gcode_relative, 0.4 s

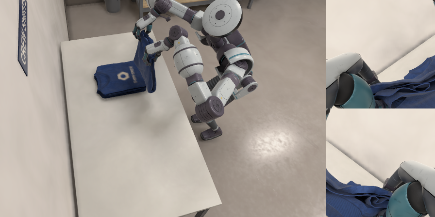R 636 -119 374, 13 0 -99, 99 11 13, 4, tips 22 47 152, 30 70 154, 6 72 153. L 634 97 370, 14 0 -99, -99 6 -14, 0, tips 23 -48 152, 29 -70 155, 6 -67 153. Base. Camera 951 1189 1509, -21 -54 -82, -96 28 6

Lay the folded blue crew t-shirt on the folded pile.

T1 G91 G1 X0.0 Y0.0 Z0.0 A0.0 B0.0 C0.0 S0.0
M100 (base) 7.4 -44.5 -0.1
